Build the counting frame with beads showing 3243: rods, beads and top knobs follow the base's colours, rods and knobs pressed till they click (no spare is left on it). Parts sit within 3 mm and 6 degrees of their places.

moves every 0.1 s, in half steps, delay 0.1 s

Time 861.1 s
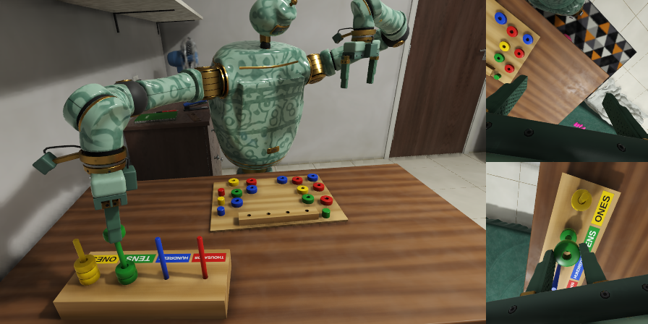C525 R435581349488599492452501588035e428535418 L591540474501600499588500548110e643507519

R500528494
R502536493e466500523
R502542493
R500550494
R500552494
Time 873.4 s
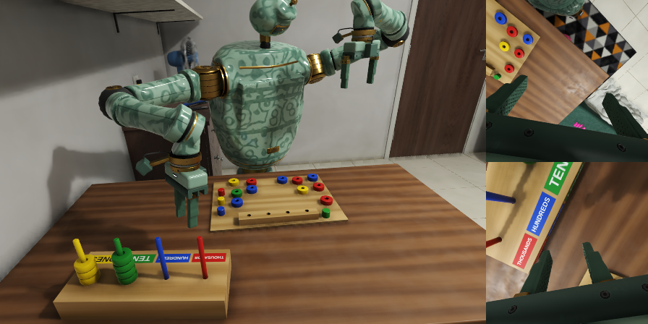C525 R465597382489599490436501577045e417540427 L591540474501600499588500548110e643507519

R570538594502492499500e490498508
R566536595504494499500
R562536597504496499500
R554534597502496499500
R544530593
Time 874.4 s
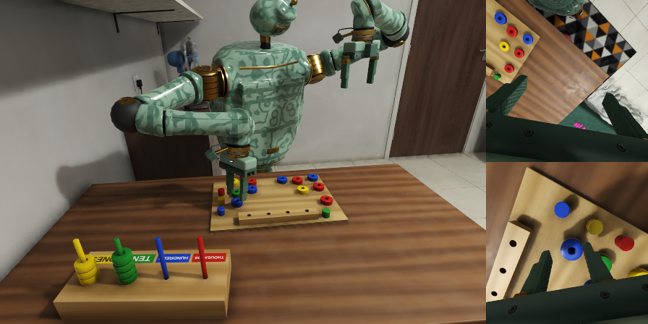C525 R489610424491599489431501572045e426546421 L591540474501600499588500548110e643507519

hold
R503514501
R502524506
R503530503
R502530499
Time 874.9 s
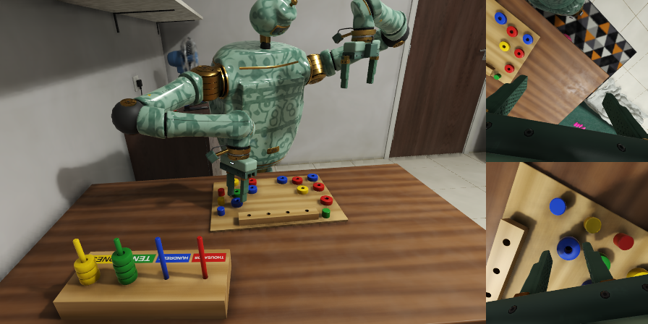C525 R489614425491599490431501572045e426548421 L591540474501600499588500548110e643507519

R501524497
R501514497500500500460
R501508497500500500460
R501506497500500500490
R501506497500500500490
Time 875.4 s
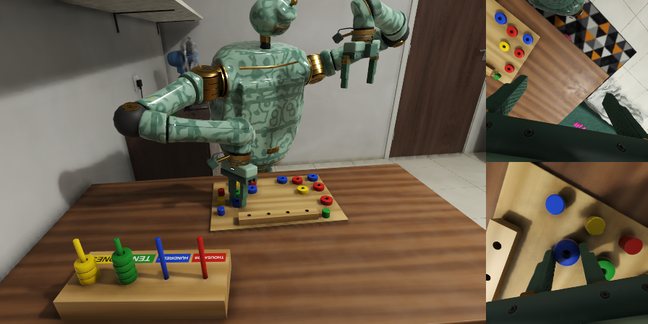C525 R489617425491599490431501572035e426549421 L591540474501600499588500548110e643507519

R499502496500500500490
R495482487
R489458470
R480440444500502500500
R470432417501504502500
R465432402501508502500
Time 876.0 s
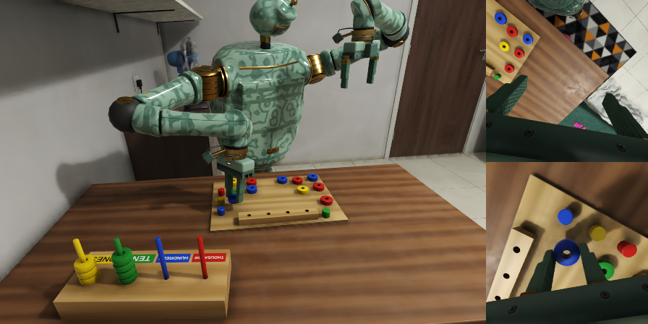C525 R485606416491599490432501573036e421543423 L591540474501600499588500548110e643507519

R463436396500512500500
R460440393500514500500
R458442390498516501500
R458446388498516501500e492470507
R460450387498516501500
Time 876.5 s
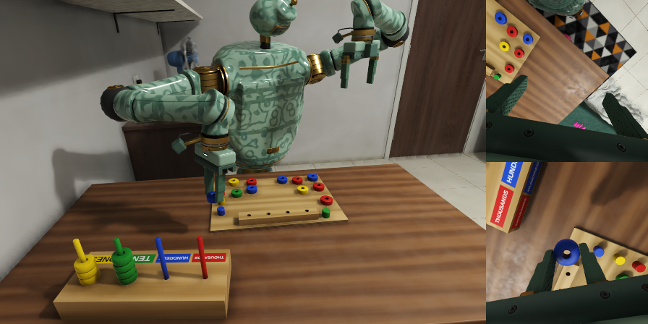C525 R474588388490599492441501581035e420536424 L591540474501600499588500548110e643507519

R459452385498514501500
R459456385498512501500
R460464387498510501500
R465472396499508503500
R474486420
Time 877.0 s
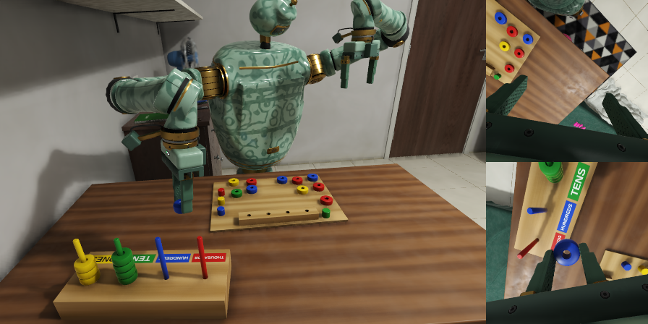C525 R461575357489599494451500587035e431531417 L591540474501600499588500548110e643507519

R485498446
R491504469
R498506482498500501500
hold
hold
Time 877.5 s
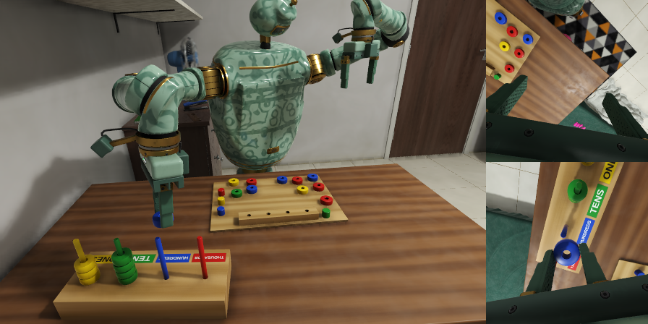C525 R458575350489599492452501588035e436531414 L591540474501600499588500548110e643507519

hold
hold
R488512483
R477520476
R482524481
R496524489
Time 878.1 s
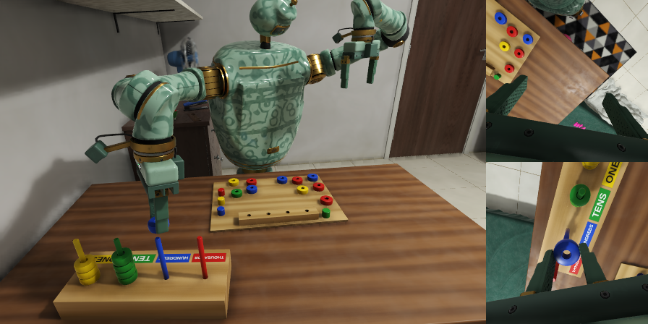C525 R454578348489599493452501588035e437532414 L591540474501600499588500548110e643507519

R501522491
R502522493
R502526493
R500528494
R500534494
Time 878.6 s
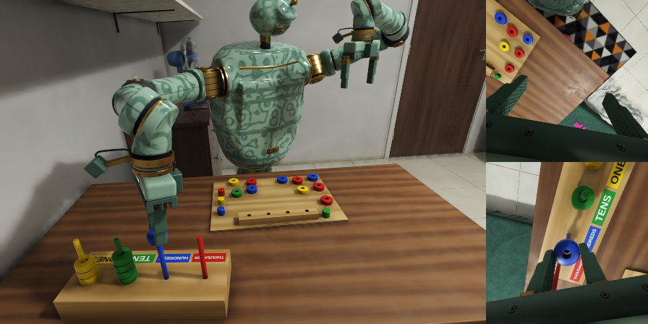C525 R455583348488599492452501588035e436535414 L591540474501600499588500548110e643507519

R502544493
R502562493
R502574493
R502570493
R502556493
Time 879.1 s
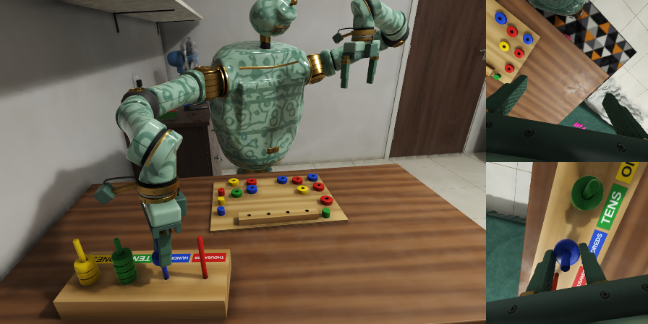C525 R455598348488599493452501588035e437542414 L591540474501600499588500548110e643507519

R500532494
hold
hold
R502504493
R502504493500500500510
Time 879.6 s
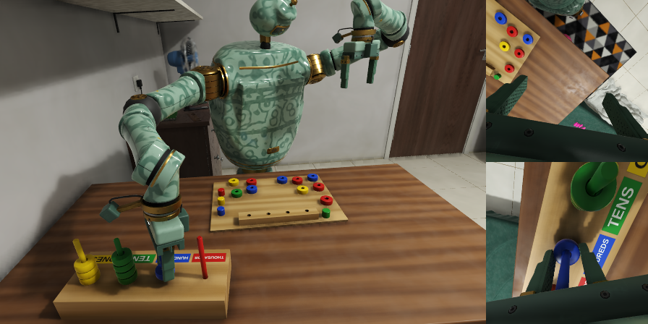C525 R454603348488599492452501587035e437544414 L591540474501600499588500548110e643507519

hold
hold
hold
R502500493
R507480502
R514458516
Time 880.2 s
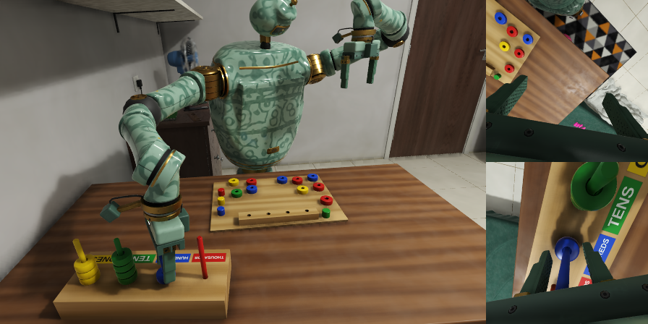C525 R455602348488599492452501587045e436543415 L591540474501600499588500548110e643507519

R535456549
R555466582
R565478600503498501500
R572490606
R574498607502496499500
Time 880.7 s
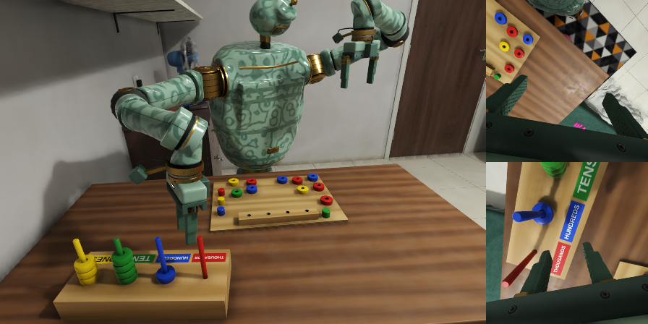C525 R470592370488599492451502587045e426539420 L591540474501600499588500548110e643507519

R573504608502496499500e473490518
R571508609503496501500
R573510610504494501500
R575514609504494499500
R574518607502494499500
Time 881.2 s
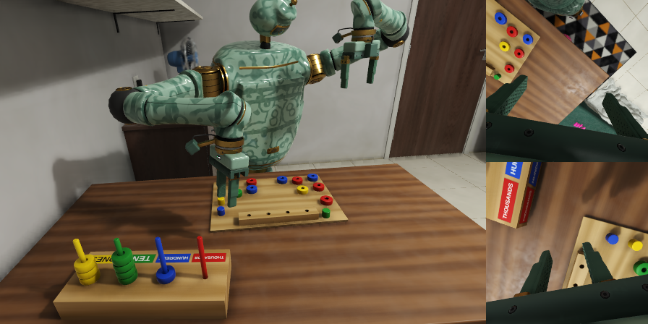C525 R490594400489599491446502584045e429540418 L591540474501600499588500548110e643507519

R573520608502494499500
R573524608502494499500
R573526608
R574530607504496499500
R574534607504496499500e607528479
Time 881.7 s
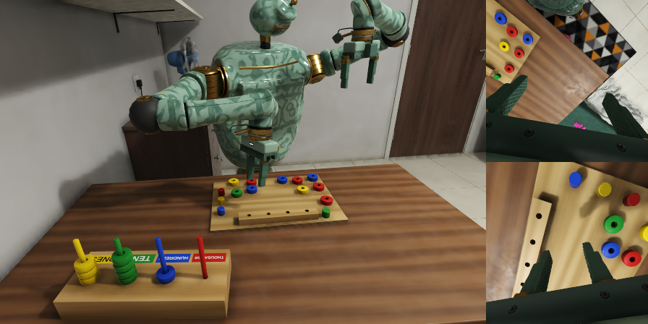C525 R508598427489599490443502582045e449547411 L591540474501600499588500548110e643507519

R572538606503496501500e623534488
R570540600e625542500
R562540590502498499500e617542511
R548534568
R532526542
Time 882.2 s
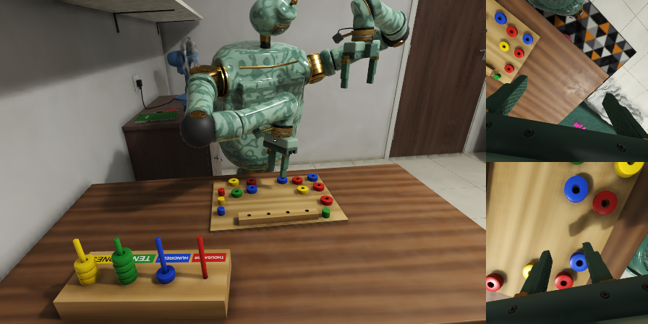C525 R525608453489599490441501580045e478558411 L591541474501600499588500548110e643507519

R516516520
R506508506
hold
hold
R506516498
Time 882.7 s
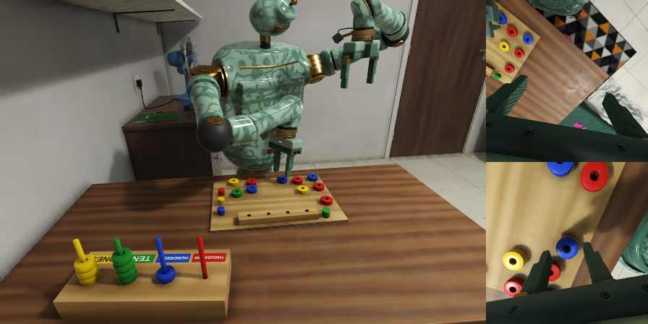C525 R528610457490599491441501580045e481559412 L591540474501600499588500548110e643507519

R506530498
R506532498
R504526499
R501518497
R501512497500500500460
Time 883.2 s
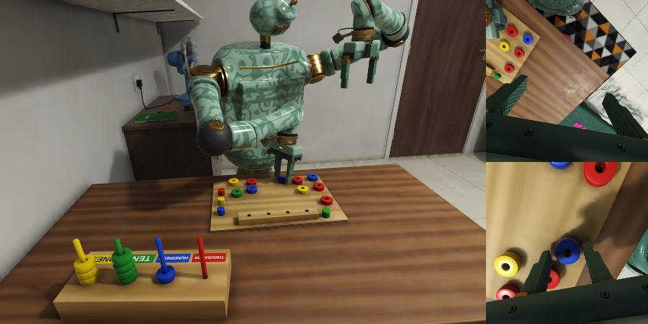C525 R528616457489599491441501580045e480563413 L591540474501600499588500548110e643507519

R504506499500500500460
R504504499500500500460
R502504499500500500490
R498502494502500499490
R487498477502500499490
